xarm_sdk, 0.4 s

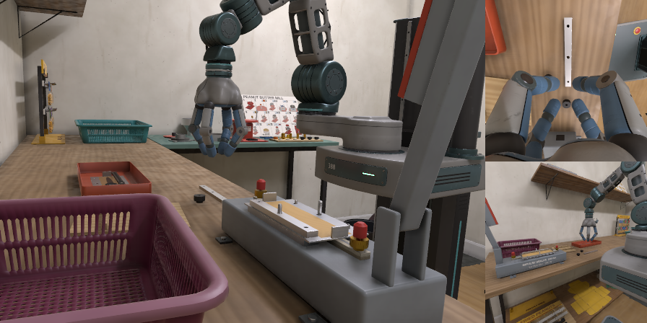R 421 -137 119, 0 1 -100, -59 81 1, 34, tips 0 -27 158, 26 0 157, 0 27 157, -27 0 158. Camera 871 664 230, -54 -83 -15, -84 54 3
arm.set_servo_cartesian([421.2, -136.6, 118.6, 179.7, 0.3, -143.9])
arm.set_gripper_position(183)
arm.move_thumb(0.0, -26.8, 157.7)
arm.move_index(26.5, 0.0, 157.5)
arm.move_middle(0.0, 26.7, 157.4)
arm.move_ring(-26.6, 0.0, 157.7)

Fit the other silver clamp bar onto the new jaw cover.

arm.set_servo_cartesian([410.8, -171.3, 56.1, 179.8, 0.1, -143.9])
arm.set_gripper_position(185)
arm.move_thumb(0.0, -26.6, 157.8)
arm.move_index(26.3, 0.0, 157.2)
arm.move_middle(0.0, 27.0, 157.5)
arm.move_ring(-26.5, 0.0, 157.7)
